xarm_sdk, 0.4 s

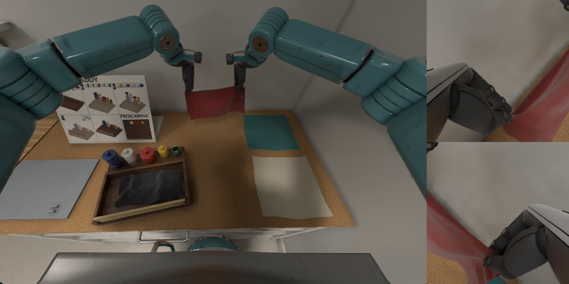R 638 -92 1063, 0 1 -100, 99 14 0, 0, tips 15 33 124, 20 46 124, 4 43 124. L 639 91 1065, 0 -1 -100, -99 15 0, 0, tips 16 -36 124, 22 -46 124, 6 -44 124. Base. Head 0 52. Camera 142 0 1359, 62 0 -79, 0 -100 0
right.set_servo_cartesian([637.6, -92.3, 1062.7, 179.8, -0.4, 98.0])
right.set_gripper_position(0)
right.move_thumb(15.3, 33.0, 123.8)
right.move_index(19.8, 45.8, 124.0)
right.move_middle(3.7, 43.2, 123.6)
left.set_servo_cartesian([639.4, 90.6, 1065.4, -179.9, -0.3, -98.4])
left.set_gripper_position(0)
left.move_thumb(16.5, -36.4, 123.8)
left.move_index(22.2, -45.9, 124.2)
left.move_middle(5.9, -43.5, 123.7)
base.move(0.0, 0.0, 0.0)
head.move(0.1, 52.0)

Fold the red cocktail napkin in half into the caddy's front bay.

right.set_servo_cartesian([638.3, -92.3, 1066.2, 179.7, -0.3, 98.0])
right.move_thumb(16.9, 53.1, 116.7)
right.move_index(19.4, 33.0, 118.1)
right.move_middle(4.5, 39.9, 121.6)
left.set_servo_cartesian([639.4, 91.5, 1066.8, -179.9, -0.3, -98.4])
left.move_thumb(17.5, -55.4, 116.8)
left.move_index(18.8, -32.9, 118.5)
left.move_middle(5.3, -39.5, 121.3)
head.move(0.0, 52.0)
